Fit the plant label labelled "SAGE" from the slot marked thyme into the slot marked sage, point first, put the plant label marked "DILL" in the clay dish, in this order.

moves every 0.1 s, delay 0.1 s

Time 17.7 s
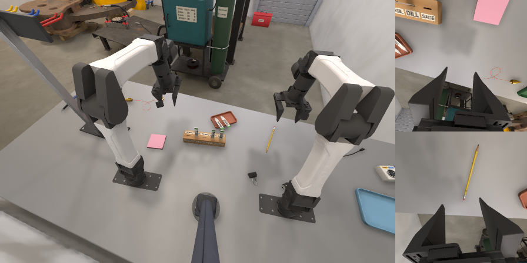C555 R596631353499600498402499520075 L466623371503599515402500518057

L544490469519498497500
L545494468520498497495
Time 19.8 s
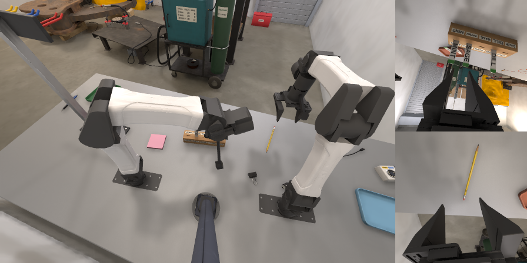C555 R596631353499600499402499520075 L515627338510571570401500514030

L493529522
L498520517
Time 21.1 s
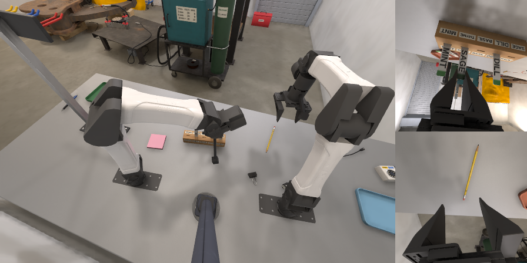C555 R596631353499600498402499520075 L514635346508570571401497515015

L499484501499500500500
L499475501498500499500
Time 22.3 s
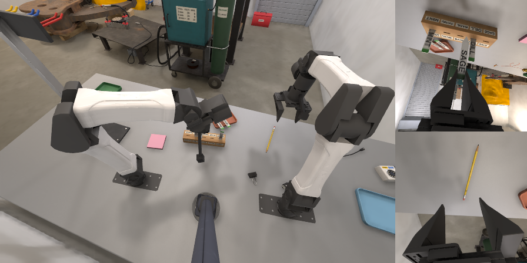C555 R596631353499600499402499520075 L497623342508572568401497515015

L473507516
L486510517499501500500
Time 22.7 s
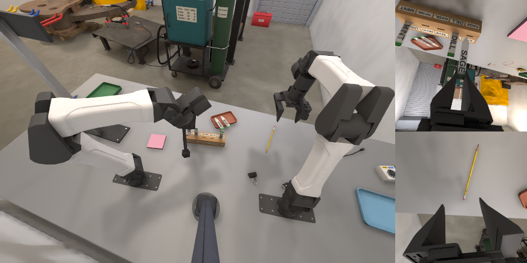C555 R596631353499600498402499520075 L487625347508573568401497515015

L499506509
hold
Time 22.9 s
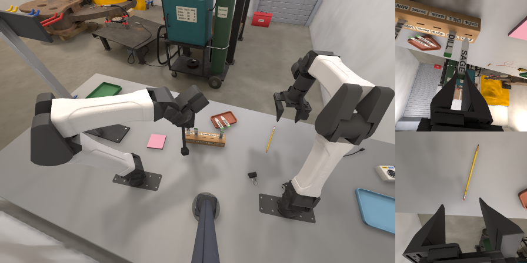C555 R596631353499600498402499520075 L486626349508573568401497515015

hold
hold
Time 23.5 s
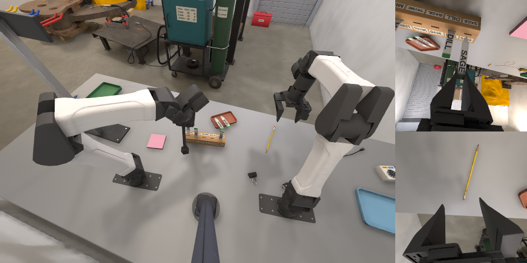C555 R596631353499600499402499520075 L486627350507574567401496515015

L500512500497500504500
L500512500498500503500
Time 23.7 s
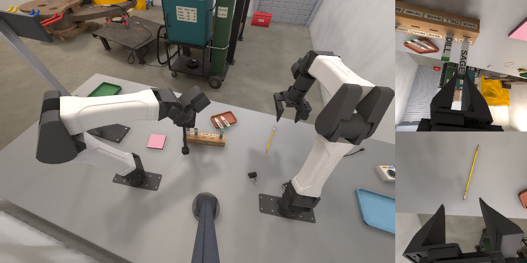C555 R596631353499600499402499520075 L486629351505575566401493515015

L499512499501500499500
L498513497505500495500
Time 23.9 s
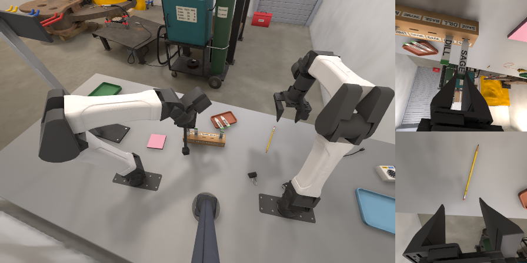C555 R596631353499600499402499520075 L486631351504575566401492515015

L497513497505500494500
L498512498
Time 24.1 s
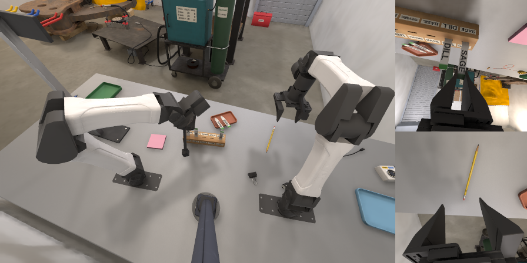C555 R596631353499600498402499520075 L486633350506573568401495515015

L500511500
L500510500501500500500
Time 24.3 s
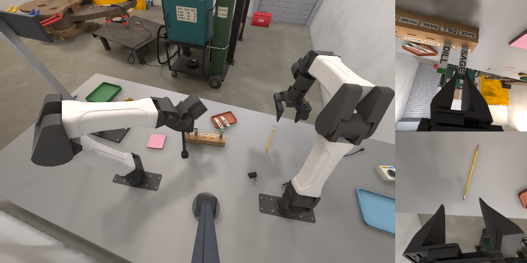C555 R596631353499600499402499520075 L486635350508572568401497515015

L499507500
hold
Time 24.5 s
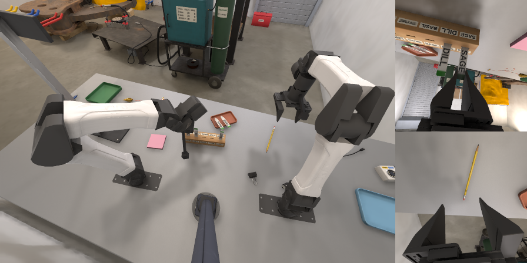C555 R596631353499600499402499520075 L486636350508572569401497515015

L499506498500500501500
hold
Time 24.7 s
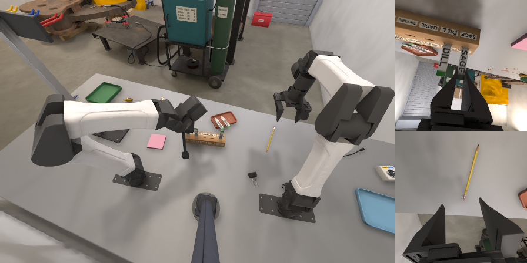C555 R596631353499600499402499520075 L486636350508571569401497515015

hold
L498504498499500501516
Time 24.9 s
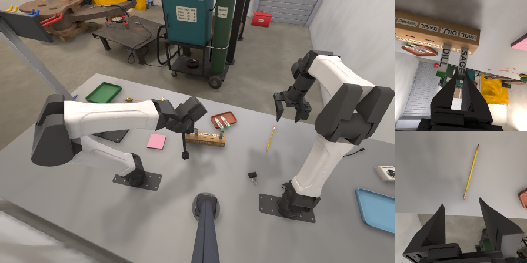C555 R596631353499600499402499520075 L486637350508571570401497515015

hold
hold
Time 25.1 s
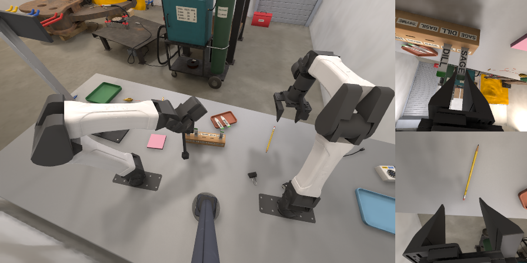C555 R596631353499600499402499520075 L486637350508571570401497515030

hold
L499503498
L499497494500500500500
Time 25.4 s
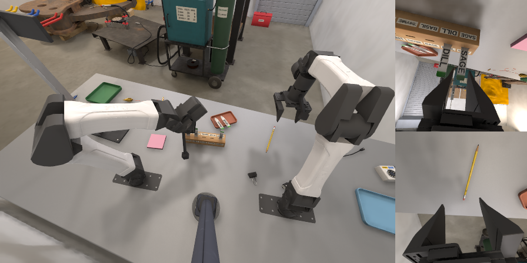C555 R596631353499600499402499520075 L486637350508571570401497515031

L500490490501500500500
L506485485505500500500
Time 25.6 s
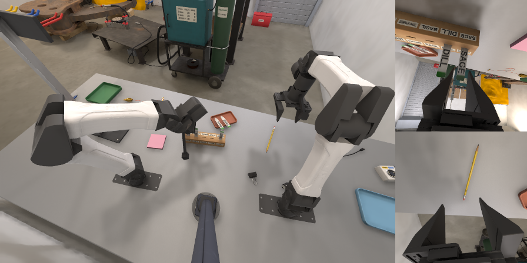C555 R596631353499600499402499520075 L486636349508572569401497515031

L515482484509500499500
L520488487511500498500
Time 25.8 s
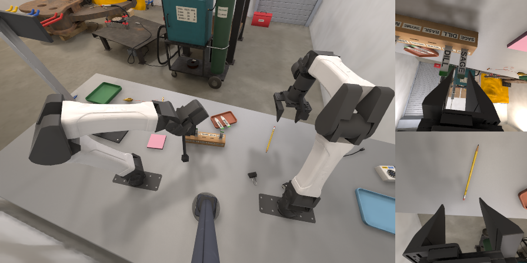C555 R596631353499600498402499520075 L487635346508570571401496516031

L521497492511500498500
L520498496509500498500
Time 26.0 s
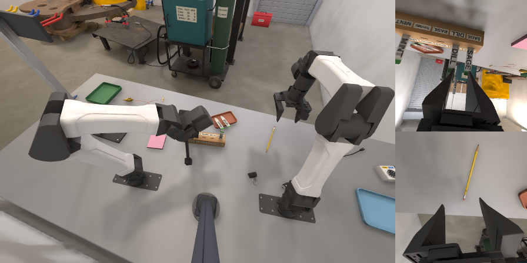C555 R596631353499600499402499520075 L490633344509565575401496516031

L520494499508500497500
L514493500505500497500
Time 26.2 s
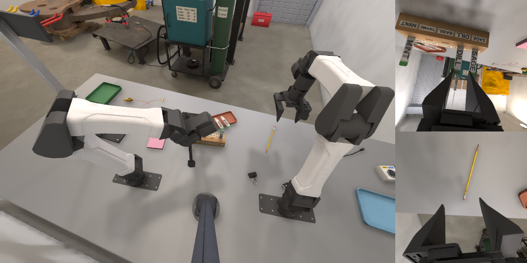C555 R596631353499600499402499520075 L493633343510561578401496516031

hold
hold
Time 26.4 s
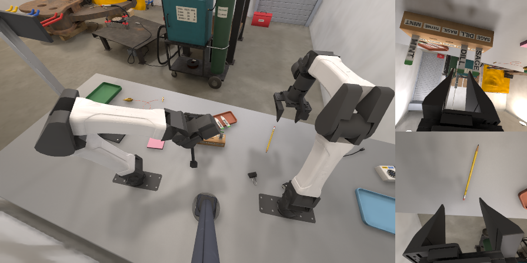C555 R596631353499600499402499520075 L495632343511560580401496516031

hold
L503500502502500499500
L500503504503500500500
L499508509504499501500
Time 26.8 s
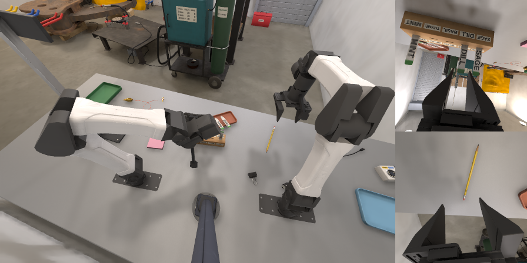C555 R596631353499600498402499520075 L495632343511559580401496516031

L497512514504499502500
L498512513
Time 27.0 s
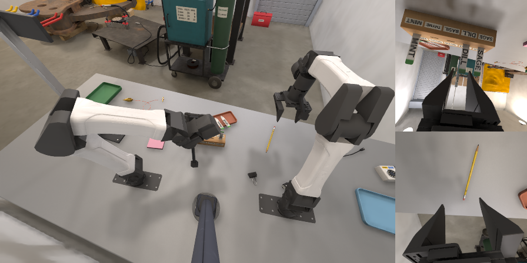C555 R596631353499600499402499520075 L495633344511558581401497516031

L498509511501499501500
L499507507
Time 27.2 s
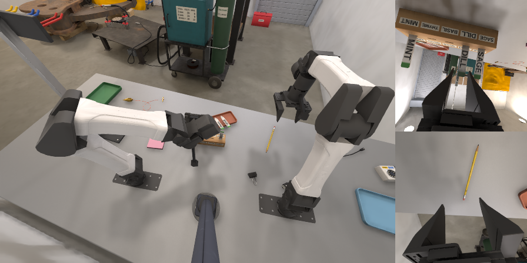C555 R596631353499600499402499520075 L495635346510557582401496515031

hold
hold
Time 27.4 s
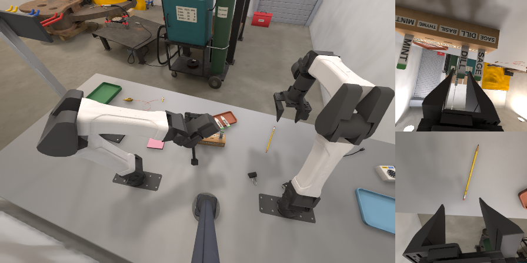C555 R596631353499600498402499520075 L495635348510556582401496515031

L500504501
hold
hold
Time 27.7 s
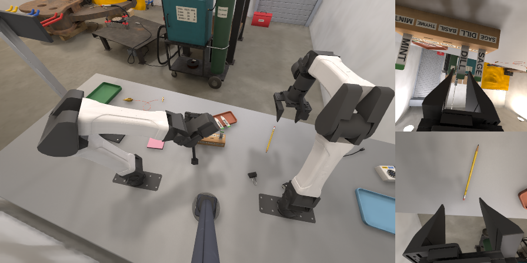C555 R596631353499600499402499520075 L495636348510556582401496515031

L499504500499501500481
hold
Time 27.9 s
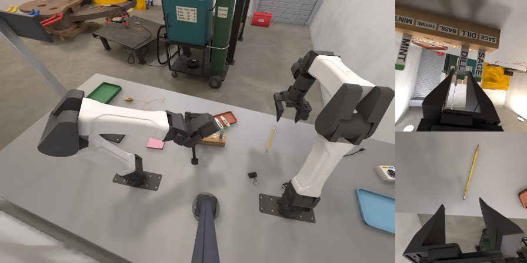C555 R596631353499600499402499520075 L495636348510556582401496515030

hold
L499503500
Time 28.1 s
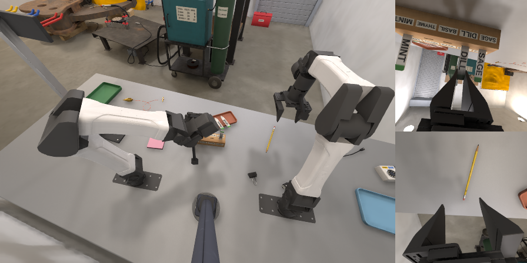C555 R596631353499600499402499520075 L495636348510556582401496515016

L499501500
L499493500499500500496
L499483501
L500473502498500499500
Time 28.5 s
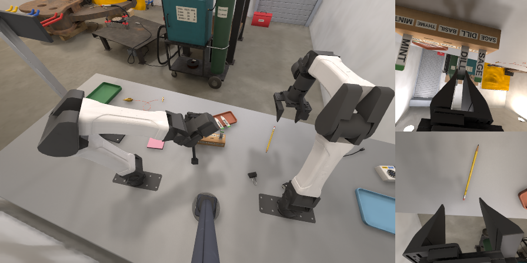C555 R596631353499600499402499520075 L495636348510556582401496515016

L501466503498501499500
L505469504497505503500
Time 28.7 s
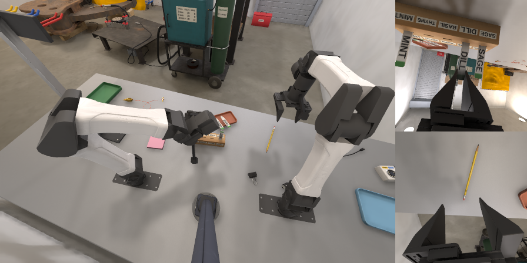C555 R596631353499600499402499520075 L495633349510557581401495515016

L508474505497509508500
L512481506497513512500
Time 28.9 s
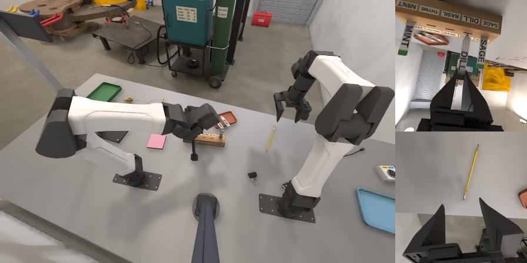C555 R596631353499600499402499520075 L495627349511559580402495517016

L514487506498516515500
L515491506498518516500
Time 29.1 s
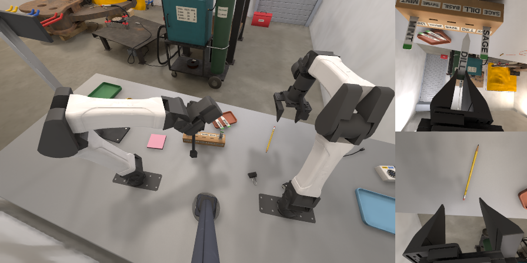C555 R596631353499600499402499520075 L497624350512560579403490523016

L515492507498519515500
L517494508498518515500
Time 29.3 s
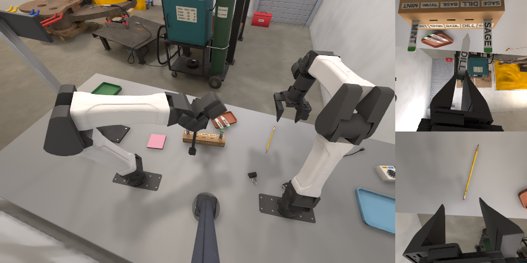C555 R596631353499600499402499520075 L499622351515562577408481533016

L520496509498518515500
L524499510499519514500
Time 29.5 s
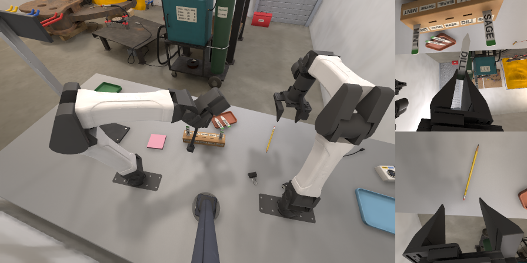C555 R596631353499600499402499520075 L502621352517564574414474543016

L524502511499519513500
L520504509499518514500
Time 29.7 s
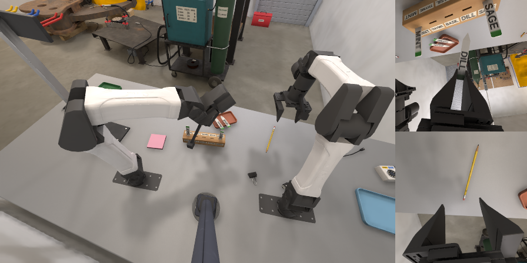C555 R596631353499600499402499520075 L505621353519567572422466552016

L515505507498518515500
L513505506498518515500
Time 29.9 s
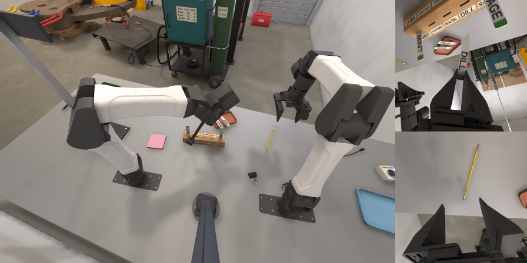C555 R596631353499600499402499520075 L508622355521569569431461561016

L512506506498518515500
L513507506498519515500
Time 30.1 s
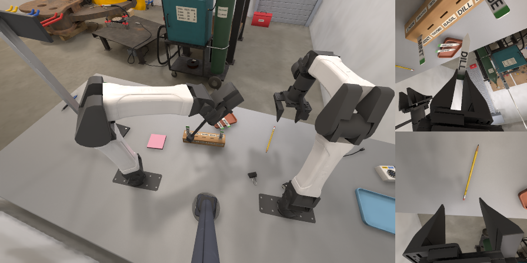C555 R596631353499600499402499520075 L510623356522572566441455568016

L513508506498519516500
L513509506498519516500
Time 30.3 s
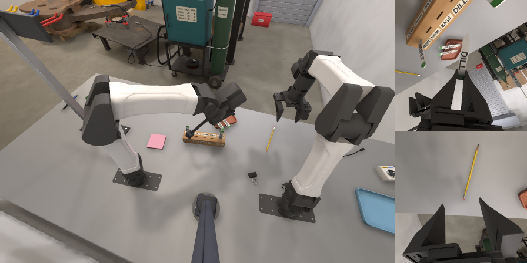C555 R596631353499600499402499520075 L512624356523574563453451574016

L513509506499519516500
L513510506499518515500
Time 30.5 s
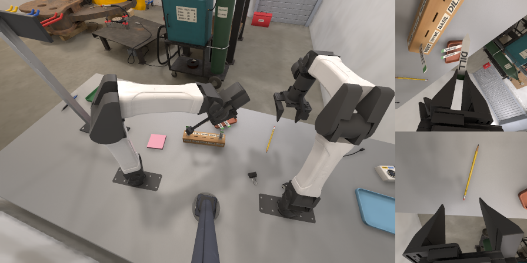C555 R596631353499600499402499520075 L515625357523577560466448579016

L513510506498518515500
L515511504498519515500
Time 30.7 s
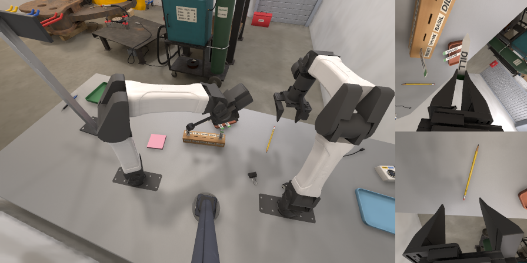C555 R596631353499600499402499520075 L517626358522579558480446582016

L517511502498520515500
L516512503498520515500
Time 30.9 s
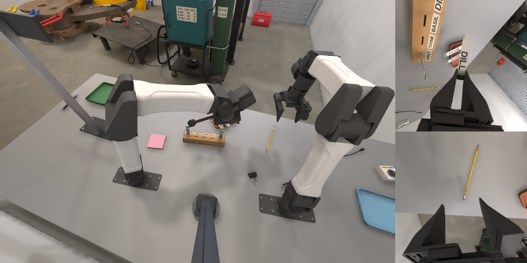C555 R596631353499600499402499520075 L519628359521581555493445584016

L516512503498519516500
L515512504498519516500
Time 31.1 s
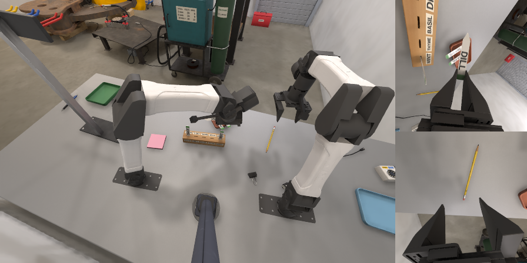C555 R596631353499600499402499520075 L521630359520583552507446584016

L515511504498519516500
L514511503498519515500
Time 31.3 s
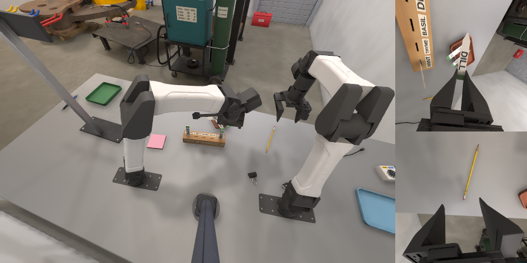C555 R596631353499600499402499520075 L524632360518585549521448583016

L514511503498519515500
L513511503498519515500
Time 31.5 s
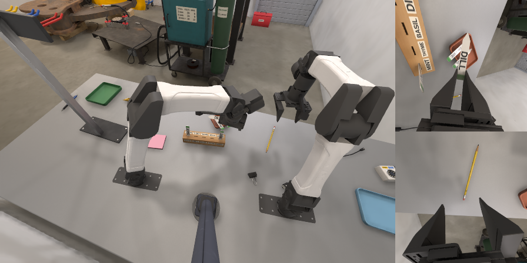C555 R596631353499600499402499520075 L526633361515587547535451580016

L512511503498519515500
L511511502498519515500
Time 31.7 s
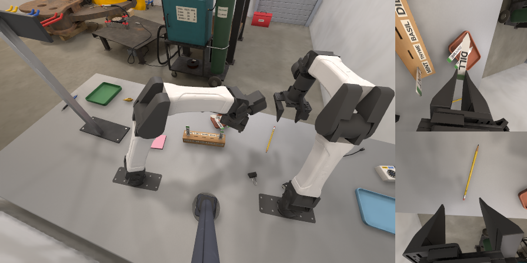C555 R596631353499600499402499520075 L528635362513589545547455576016

L511510502499519515500
L512510504499519516500
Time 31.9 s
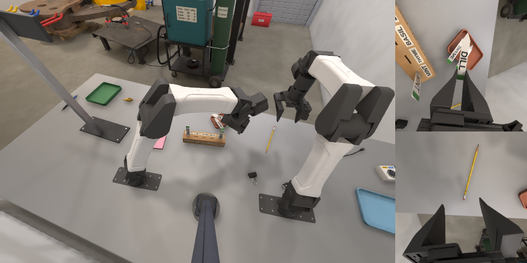C555 R596631353499600499402499520075 L529636363510590543559460571016

L513511506500519516500
L516514508500518516500
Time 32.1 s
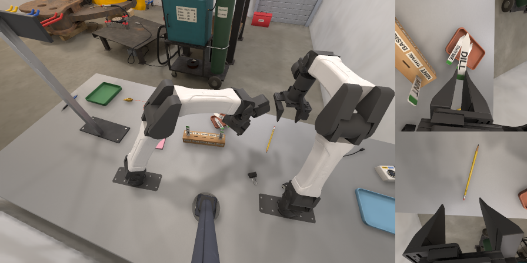C555 R596631353499600499402499520075 L531637363506591542569466564016

L519517508500518516500
L521519508499519517500
